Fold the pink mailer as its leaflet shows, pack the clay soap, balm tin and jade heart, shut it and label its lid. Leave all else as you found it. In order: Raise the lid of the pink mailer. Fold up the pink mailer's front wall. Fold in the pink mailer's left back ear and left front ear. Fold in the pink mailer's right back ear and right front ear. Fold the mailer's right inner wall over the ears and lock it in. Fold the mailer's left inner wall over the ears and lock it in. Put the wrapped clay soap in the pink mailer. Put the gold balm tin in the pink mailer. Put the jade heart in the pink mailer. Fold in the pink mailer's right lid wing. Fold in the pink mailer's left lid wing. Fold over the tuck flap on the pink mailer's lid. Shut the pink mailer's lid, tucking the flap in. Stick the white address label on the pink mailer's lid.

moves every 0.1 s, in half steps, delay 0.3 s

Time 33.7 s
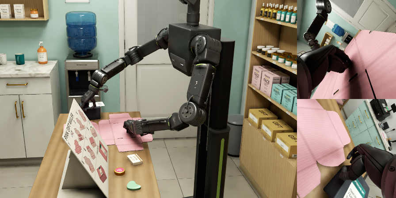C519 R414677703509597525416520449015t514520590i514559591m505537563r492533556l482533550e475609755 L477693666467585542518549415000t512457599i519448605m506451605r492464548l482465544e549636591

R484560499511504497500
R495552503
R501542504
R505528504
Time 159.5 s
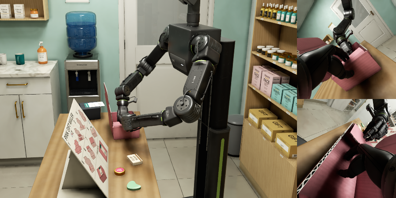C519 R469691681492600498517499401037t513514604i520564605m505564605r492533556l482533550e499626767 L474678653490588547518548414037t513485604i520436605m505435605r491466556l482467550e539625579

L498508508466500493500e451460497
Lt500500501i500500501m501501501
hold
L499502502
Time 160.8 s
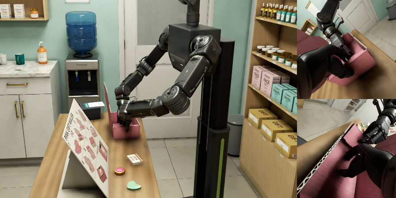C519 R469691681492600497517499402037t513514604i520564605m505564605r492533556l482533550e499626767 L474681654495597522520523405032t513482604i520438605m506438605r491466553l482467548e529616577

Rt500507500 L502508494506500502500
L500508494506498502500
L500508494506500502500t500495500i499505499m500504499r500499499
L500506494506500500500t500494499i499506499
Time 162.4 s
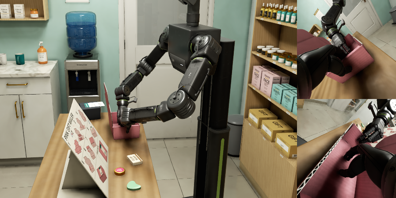C519 R470691681492600498517499402037t512515605i520564605m505564605r492533556l482533550e499626767 L474683652493595532520532407012t513472603i519447604m505447604r492464548l482465544e535620577

Ri500496500
hold
L499500502
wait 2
L503500503487500502500
Ri500496500 L504500506471498505500
L504502508461498510500
L503504509458498512500t501487496i499508498m500506498
L505506510458498512500
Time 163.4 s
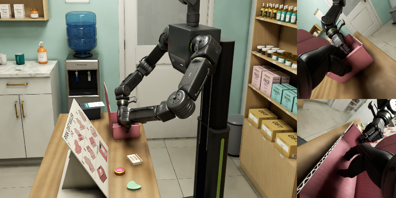C519 R469691681492600497517499402037t512514605i520564605m505564605r492533556l482533550e499626767 L475683652493596528519529406011t512472603i519448605m505448604r492464547l482465543e533618576

L505510510456496511500
L503514509457494509500t501485495m500504499e472496520
Rt501506499 L502516507460494506500
L501514504472494503500
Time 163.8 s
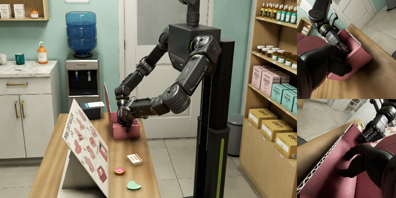C519 R469691681492600497517499402037t512515605i520564605m505564605r492533556l482533550e499626767 L475683652486599505520508402011t512473604i519449604m505449604r492464547l482465543e527613576

hold
Lt504483494i500505498m500503499
R503524503
hold
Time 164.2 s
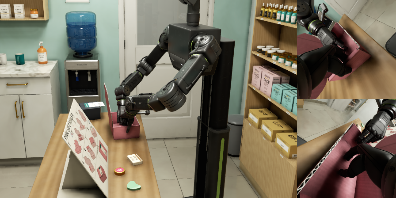C519 R470691681492600497517498402037t512514604i520564605m505564605r492533556l482533550e499625767 L475684653483597486523490403012t510475604i519450604m505449604r492464547l482465543e524613579

hold
Rt502507500 L499512497496500499500t505473489i499509498m499507498
Lt506468485i498512496m499510496
L499512496502502501500t507467484
L500510494508502502500
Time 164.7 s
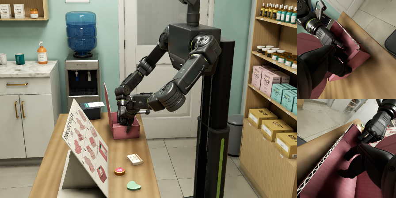C519 R470691681492600497517498402037t512514604i520564605m505564605r492533556l482533550e499625767 L475684653483597484524488404012t511474604i520450604m505449604r492464547l482465543e524613579

Ri501496500 L500510494516504503500
Rt502507500 L500508494522504505500
L500508494522504505500
Lt507470485i498513495
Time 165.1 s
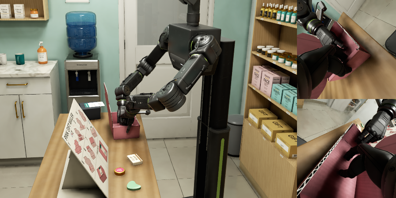C519 R470691681492600497517498402037t512514604i520564605m505564605r492533556l482533550e499625767 L475684652481597488523492403010t511473604i519450604m505450604r492464547l482465543e525613578

L500508500496500499500
R503524505t502508500 L498508506481498494500t506475487m500508496
L498508508471494493500
Ri501498500 L498510508469494492500
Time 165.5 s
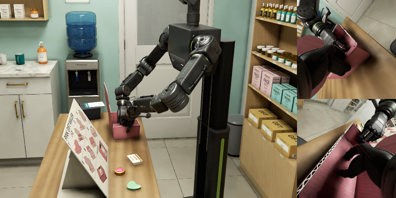C519 R470691681492600497517499402037t512513604i520563605m505564605r492533556l482533550e499625767 L475684651479598496521501402004t511468602i518452604m505451603r492464547l482465543e527612576

L498510506477494495500
Rt502508500
hold
hold
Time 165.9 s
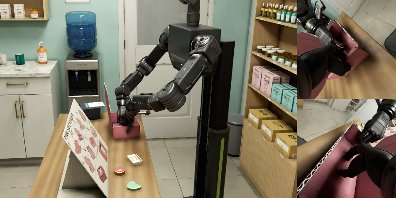C519 R469691681492600497517499402037t513514605i520564605m505564605r492533556l482533550e499625767 L475684652483597481524485404004t511469603i518453603m506452603r492464547l482465543e524613579

Lt507473486m499507498
Ri500497500
L500510500505502497500
L499512497514502490500
L497514497522504484500
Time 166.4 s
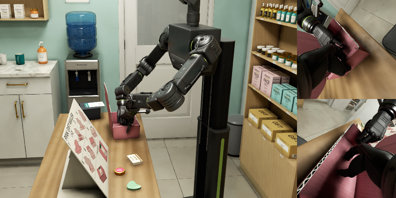C519 R469691681492600498517499402037t513515605i520564605m505564605r492533556l482533550e499625767 L475684652484596479524483405004t511469603i518453603m506452603r492464547l482465543e523613580

Rt503507499 L497516495525504481500
L496518494527502481500
L496522494525500483500t505474487m499509495
L496522494521500486500
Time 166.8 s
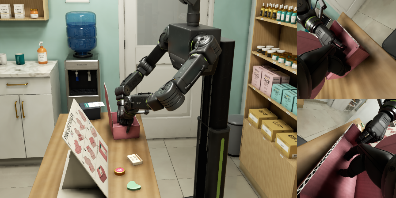C519 R470691681492600498517499402037t512515605i520564605m505564605r492533556l482533550e499625767 L475684652490599489522491403004t511469602i518453603m505452603r492464547l482465543e523612579

L497524497516500488500
R501524503
L497524495507498492500
hold
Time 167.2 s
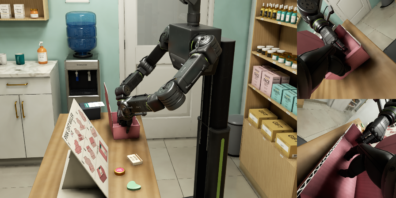C519 R470691681491600497517498402037t512515604i519564605m505564605r492533556l482533550e499625767 L475684652496600500520501402004t510470603i518453603m505453602r492463547l482465543e524612578

hold
Rt504506500i502496500
hold
Rt505503500i502499500m500503500 Lt504479491i500507497m500506497
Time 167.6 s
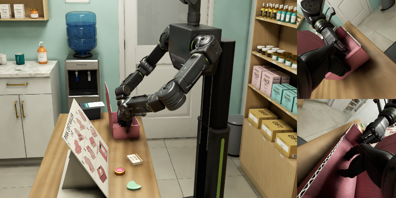C519 R470691681491600497517498402036t512515604i520564605m505564605r492533556l482533550e499625767 L475684652497600502520502402004t510470603i518454603m505454602r492463547l482465543e524612578

Rt505499500i502503500m500506500 L497518495502498492500t501492498i500502499m500502499r500500501
Rt505498500i501504500 L497512495501498492500t500501500i500499500m500499500
R501522503t505497500i501505500 L497506495498498493500t500501500m500499500
Rt505496501i501506501 L497498495498498493500t500501500i500498500m500498500
R502520501t505494501i501507501 L497494495497500495500t500502500i500498500m500498500
R504512501500500500500t505493501i501508501 L497492497t501507500i500493500m500494500l500500501
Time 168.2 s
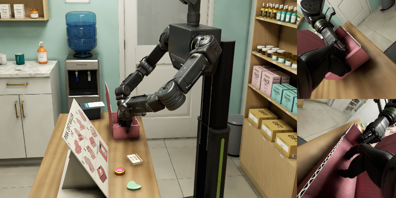C519 R470691681492600497518498402040t512515604i520565605m506570605r492533556l482533550e499626767 L475684652498600501520501402008t510472603i518452603m505452603r492463547l482465543e524612578

R510486503501500504500t505492501 L499488497t502512501i500484501m500485501r500502503l500502502
R515452505499500508500t504491501i500510500 L500484500t502516501i501479501m500480502r500502505l500501504
R520416504499500510500t502493501i500508500 L504462501506500500500t502518501i501479501m500479502r500501503l500501503e501480485
R522394511498502508500t497499500i499500500 L508440501510498501500t501519501i501484501m500481501
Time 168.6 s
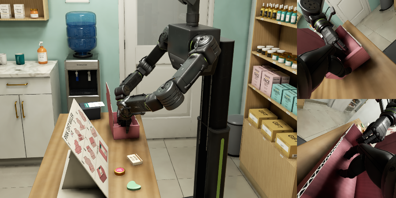C519 R470691681492600497518499402044t515512604i521567605m506570605r492533556l482533550e499625767 L474683651500600500520500402021t511478603i518444604m505445603r492464548l482466544e523611578

R521398532490510499500t496502500i499496500 L511428491512488502500i501489500m500488500r500500502l500500501
R518410556482518492500 L513432479510478501500t500508500l500500501
R515428576474526483500 L513446466506466500500l500500501
R513440590470530482500 L514460458503458499500r500500502l500500501
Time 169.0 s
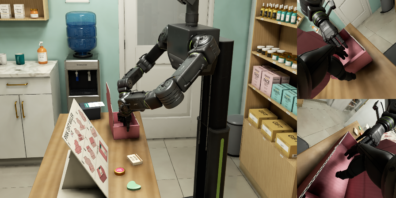C519 R472676683488599496516498401052t515507605i520572605m506570605r492533556l482533550e500619774 L475675651499600504522504403066t512500605i519421605m505421605r492465552l482467547e524607574

R508456606472534483500 L515474452501452498500l500500501
R502470612477538486500 L517482453501452498500l500500501
R496484602484536491500 L515488461500460500500r500501501l501501502
R494494582489530494500 L510494468500470500500
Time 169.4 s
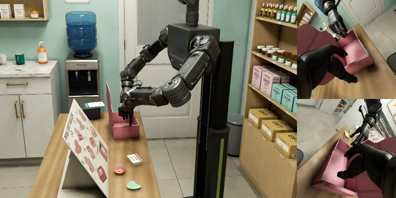C519 R474665696495598482500482402049t513508605i520570605m506570605r492533556l482533550e505602790 L477667645498600506543506410071t512502605i520419605m505419605r492465554l482467548e532604567

R493498567493524496500 L508498475500476500500
R495500561494520498500 L505500478498480499500
R495502555496518499500 L506502481498480499500
R498504546498516499500e506468508 L507502483500484500500
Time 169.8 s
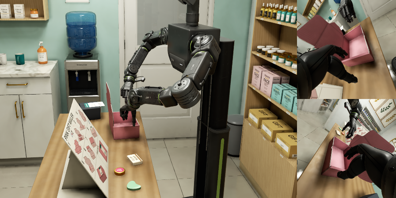C519 R474663710495597474482474405049t513508605i520570605m506570605r492533556l482533550e508585797 L478666639498600505560506420071t512502605i520419605m505419605r492466555l482468550e539604563

R498502539500514500500e520488511 L507502485500486500500
R501500536502512501500e538504512 L506502487500488500500
R501500536502510501500e552514515 L504504487500488500500
R499500535502510501500e556518514 L506504489500490500500
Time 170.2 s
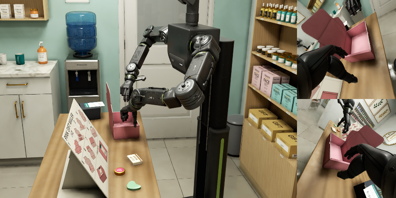C519 R472663718494596473473472408049t513508605i520570605m506570605r492533556l482533550e510579799 L479666637498600505568505426071t512502605i520419605m505419605r492466555l482468550e542605562

R497500535502510501500e555518512 L506504489500490500500
R500502534502510501500e552518508 L504502489500490500500
R500502532502510501500e551520506 L504504489500488500500
R499502529502510501500e547518505 L504504487500488500500
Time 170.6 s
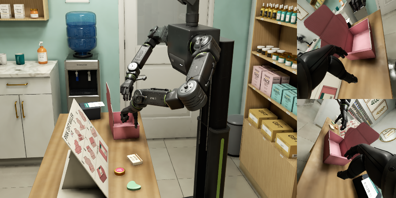C519 R472664724492596474468473409049t513508605i520570605m506570605r492533556l482533550e518582801 L480666635497600504572505431071t512502605i520419605m505419605r492466555l482468550e545605562

R500502521 L507510477499478497500
R500500513 L509516465499466497500
L512522456499456497500
L514524452498452499500
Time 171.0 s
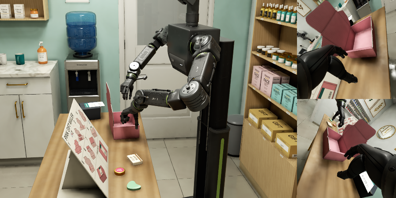C519 R471664729491596475463474411049t513508605i520570605m506570605r492533556l482533550e526585802 L480667632498600504577505436071t512502605i520419605m505419605r492466555l482468550e547606561

L514524450498452499500
L512524449498450499500e536512499
L513522447498450499500e534510500
L511520447498450499500
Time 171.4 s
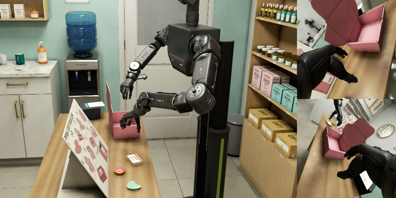C519 R471664730491596475463474411049t513508605i520570605m506570605r492533556l482533550e527585802 L482671625498600503591503458071t512502605i520419605m505419605r492466555l482468550e554609561

L512520443499450497500
L513518441499450497500
L512514437499450497500
L511510432498452499500
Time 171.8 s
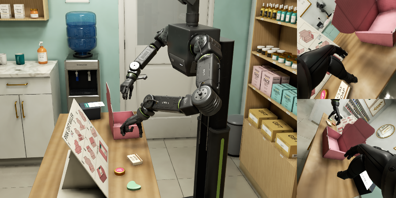C519 R471664729491596475463474411049t513508605i520570605m506570605r492533556l482533550e527585802 L483674616498600502599502485071t512502605i520419605m505419605r492466555l482468550e559611561

L511508428498452499500
L512506424498452499500
L511504421499450497500
L510500423499452497500
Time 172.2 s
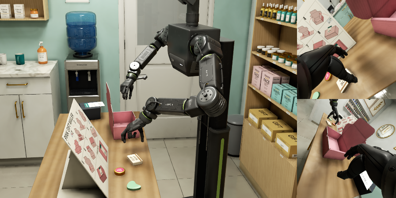C519 R471664729491596475463474411049t513508605i520570605m506570605r492533556l482533550e527585802 L485677606499600501599501513071t512502605i520419605m505419605r492466555l482468550e564611561

L508500444498464499500
L506498468498480499500
hold
hold
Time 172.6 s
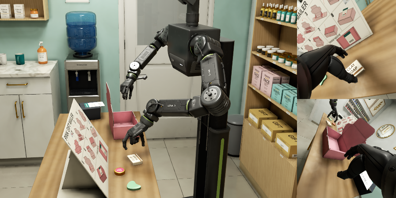C519 R471664729491596475463474411049t513508605i520570605m506570605r492533556l482533550e527585802 L486677593500600501592500538071t512502605i520419605m505419605r492466555l482468550e567610560

hold
hold
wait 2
R506498502 L504500499
hold
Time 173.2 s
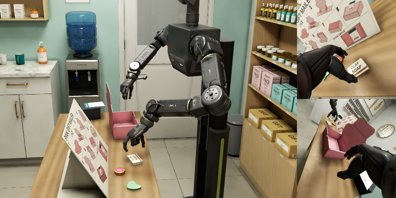C519 R471664729491596475463474411049t513508605i520570605m506570605r492533556l482533550e527585802 L486677592500600500591500542071t512502605i520419605m505419605r492466555l482468550e567610560

R506498502
hold
hold
hold
L504528506t500496500i500507501m501506501
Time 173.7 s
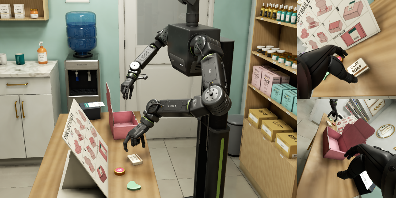C519 R472664730491596475463474411049t513508605i520570605m506570605r492533556l482533550e528585802 L487677592500600500591500542071t512502605i520419605m505419605r492466555l482468550e568610560

L505556510
L505570510i500506500m500505500e491532520
L504564506t500497500i500503500m500505500
L504548501t500497500i500503500m500505500
L503532499t500497500i500505500m500505500
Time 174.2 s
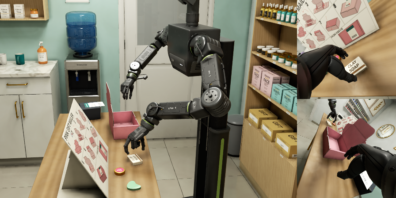C519 R472664730491596475463474411049t513508605i520570605m506570605r492533556l482533550e528585802 L487684593500600500591499542061t512499605i520425606m506425606r492466555l482468550e567613562

L502516501t500497500i500499500m500501500
Lt500497500m500499500
Lt500497500
L503500499t500497500
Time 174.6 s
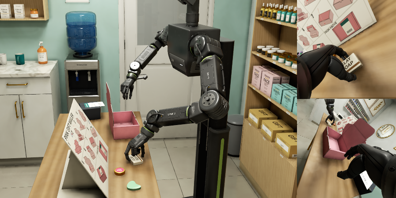C519 R472664730491596475463474411049t513508605i520570605m506570605r492533556l482533550e528585802 L487690593500600500591500541054t512495605i520429606m505429605r492466555l482468550e566616564

Lt500497500
Lt500496500
hold
Lt500496500
Lt500496500
hold
Lt500497500
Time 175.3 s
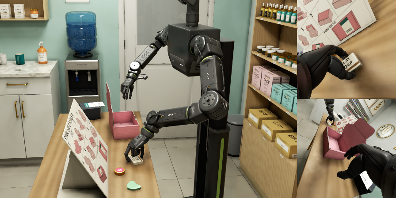C519 R472664730491596475463474411049t513508605i520570605m506570605r492533556l482533550e528585802 L487691593500600500591500542049t513489605i520426606m505428606r492466555l482468550e566616564

Lt500496500
Lt500497500i500501500m500502500
Lt500491498i500504500m500506499r500500498l500499499
Lt501486497i500508500m500509498l500500498
Lt501485497m500509498r500500497l501500498
Lt501485497i499508500m500510499l501500498
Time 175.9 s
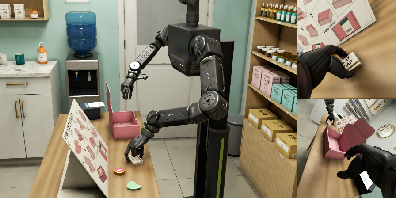C519 R472664730491596475463474411049t513508605i520570605m506570605r492533556l482533550e528585802 L487691593500600500591500542045t513485605i520427606m505428606r492466555l482467550e566616564

Lm499510499r500500498l501500498
Lr500500498l500500498
Lr500500498l500500498
hold
Lr500500498l500500498
hold
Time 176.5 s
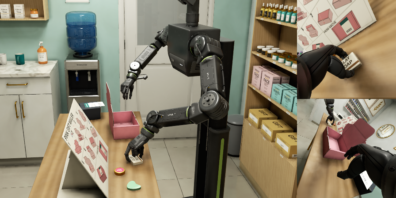C519 R472664730491596475463474411049t513508605i520570605m506570605r492533556l482533550e528585802 L487691593500600500591500541043t513485604i519428606m505429605r492466551l483467546e566616564

hold
L502476501r499499498l500499499
L503454503500502500500
L501438515497512501500
L499438529495524503500
L497448543492536504500
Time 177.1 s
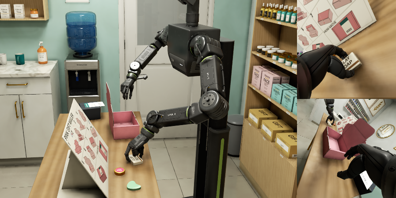C519 R472664730491596475463474411049t513508605i520570605m506570605r492533556l482533550e528585802 L487688593500600500591500541043t513485604i519428606m505429605r491465548l482466544e567615563

L496458551492542504500t500484496r500499499l500499499
L494466557492546504500
L495470559492548504500
L495470561492548506500
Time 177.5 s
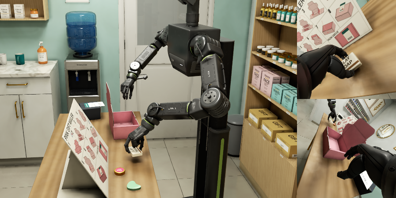C519 R472664730491596475463474411049t513508605i520570605m506570605r492533556l482533550e528585802 L486679599498600496597502526043t513485604i519428606m505429605r491465548l482466543e566612561

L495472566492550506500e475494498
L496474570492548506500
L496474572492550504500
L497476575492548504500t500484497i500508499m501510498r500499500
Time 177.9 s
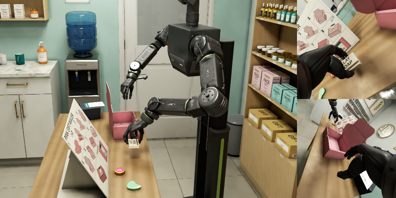C519 R472664730491596475463474411049t513508605i520570605m506570605r492533556l482533550e528585802 L485675607495600493600505502043t513484604i519428606m505429606r491465547l482465543e564611561

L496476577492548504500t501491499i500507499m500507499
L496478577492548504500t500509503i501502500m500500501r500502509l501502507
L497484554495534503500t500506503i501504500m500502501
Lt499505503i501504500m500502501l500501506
